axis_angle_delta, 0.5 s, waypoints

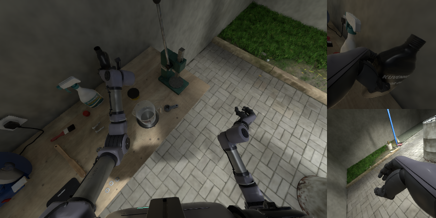R 425 -488 1007, 85 -12 -52, -14 -99 0, 30, tips 15 24 124, 22 69 125, 5 69 125, -13 70 122, -33 71 110. L 721 305 1080, 84 21 -50, 25 -97 0, 50, tips 15 -13 125, 23 -78 125, 5 -78 125, -14 -78 121, -33 -73 110. Base. Camera 217 -4 1621, 36 -3 -93, -7 -100 0

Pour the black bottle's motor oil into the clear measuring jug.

right position: -0.2 0.1 -0.1; rotation: 0.45 0.88 -0.13 0.1; gripper: 3.0; thumb: 0.0 -0.1 0.0; index: 0.0 0.0 0.0; middle: 0.0 0.0 0.0; ring: 0.0 0.0 0.0; little: 0.0 0.0 0.0
left position: -0.2 0.1 0.0; rotation: 1.00 -0.04 -0.08 0.1; gripper: 3.6; thumb: 0.3 -2.7 -0.5; index: -0.1 1.5 -0.3; middle: 0.0 0.7 -0.2; ring: 0.0 0.4 -0.1; little: 0.0 0.0 0.0
base: -7.3 3.4 -4.2
